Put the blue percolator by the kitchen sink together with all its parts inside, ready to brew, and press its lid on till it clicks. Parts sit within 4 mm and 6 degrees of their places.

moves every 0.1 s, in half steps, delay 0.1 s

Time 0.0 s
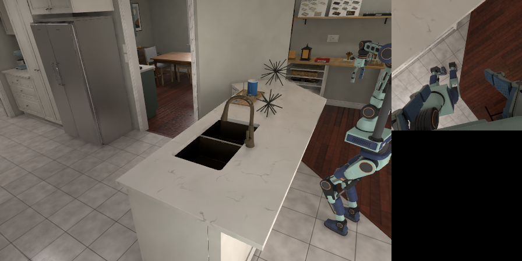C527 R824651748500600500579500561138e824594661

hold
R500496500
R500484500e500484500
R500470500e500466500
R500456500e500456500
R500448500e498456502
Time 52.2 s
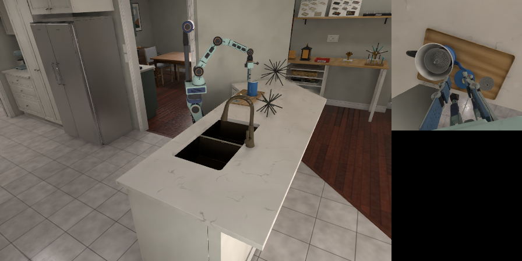C527 R631681900500600500499500400034e550581917

R432540437
R433544435
R434544437
R436546441
R436554441
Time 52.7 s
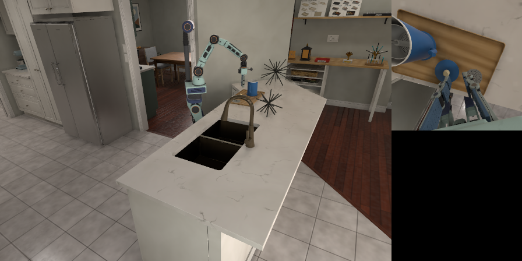C527 R613692883500600500499500400034e543577911

R440560446
R450566452
R461568462
R477558477
R488542490
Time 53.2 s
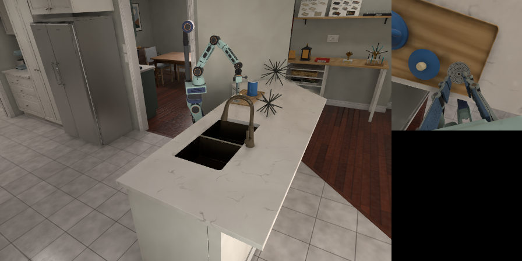C527 R598709869500600500499500400034e545578904

R496520498
hold
hold
R500498500500498500500
hold
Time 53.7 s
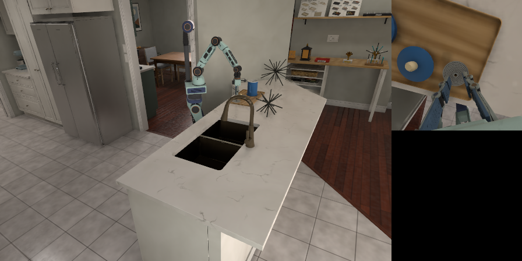C527 R596715868500600500499500400034e547580902

hold
R500510502
R500522504
R500532502
R500536500
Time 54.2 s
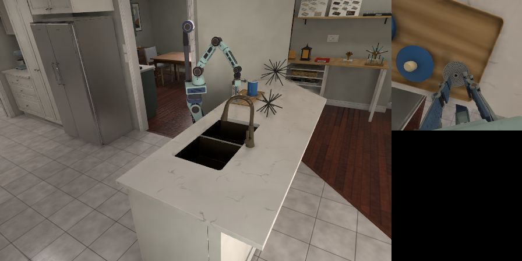C527 R596717868500600500500500400034e548581902

R500532500
R500524500
hold
hold
R500500500
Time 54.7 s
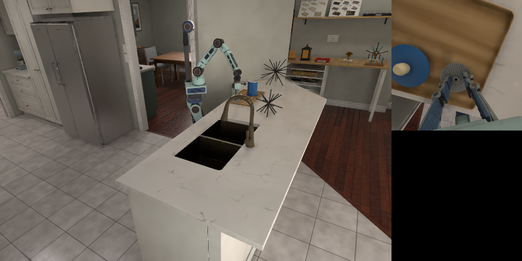C527 R596724868499600500500500400034e553585900

R500500500500500500466
hold
hold
R500500500
hold
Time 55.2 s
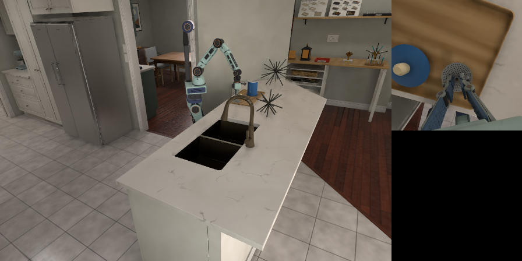C527 R596724868500600500500500400017e553585900

hold
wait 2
R500484500
R500462500
R502434502
R504412504
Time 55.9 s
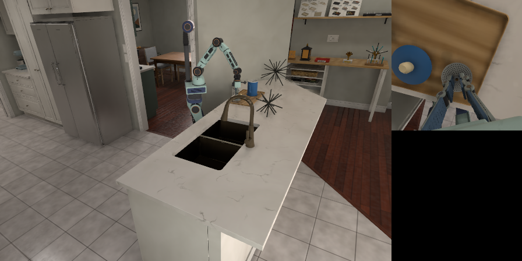C527 R596718868500600500500500400017e550583901

R512404510
R521400519
R535406529
R544416540
R556432552
